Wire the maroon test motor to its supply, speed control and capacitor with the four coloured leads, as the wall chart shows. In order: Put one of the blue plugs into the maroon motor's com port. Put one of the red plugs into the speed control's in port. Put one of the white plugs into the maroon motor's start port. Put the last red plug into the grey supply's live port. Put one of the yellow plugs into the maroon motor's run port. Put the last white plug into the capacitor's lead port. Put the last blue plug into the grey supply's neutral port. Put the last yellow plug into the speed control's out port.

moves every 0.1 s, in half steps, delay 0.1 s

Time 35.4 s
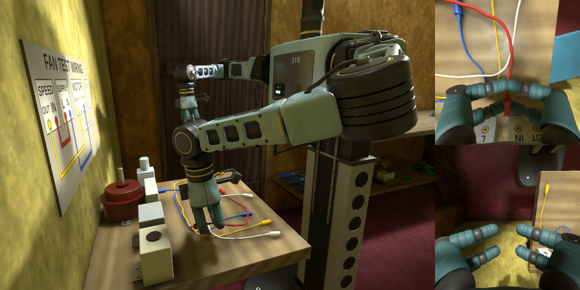C516 R471552499506600502533500405022t519481609i519519609m481519609r481481609e513494560 L492587370509600503529501404000t519505609i519494609m481489607r481511607e550510331

L464526470498496499500
L468520482
L480512491
L492504497499500502500
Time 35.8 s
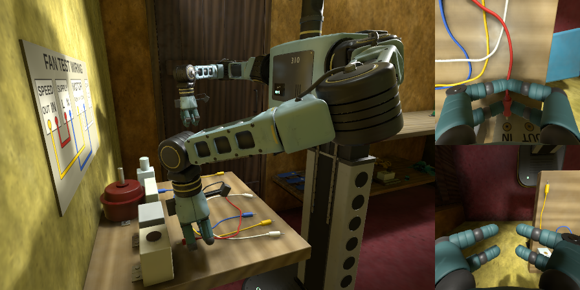C516 R470552499506600502533500405022t519481609i519519609m481519609r481481609e512494560 L485591364510599503532500405000t519505609i519494609m481489607r481511607e547512334

hold
hold
hold
L497500497499500502500
L491498497499498504500
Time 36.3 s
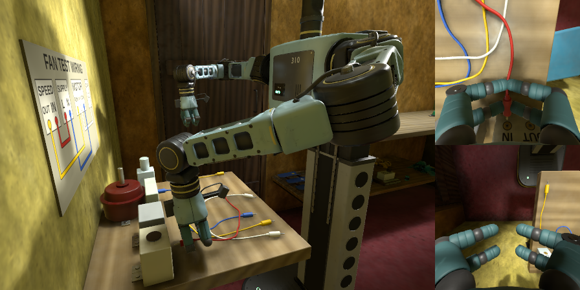C516 R471552499506600502533500405022t519481609i519519609m481519609r481481609e512494560 L485591364509600503532500405000t519505609i519494609m481489607r481511607e547512334

L487498495
L487498495499498504500
L487498495499500504500
L489498496
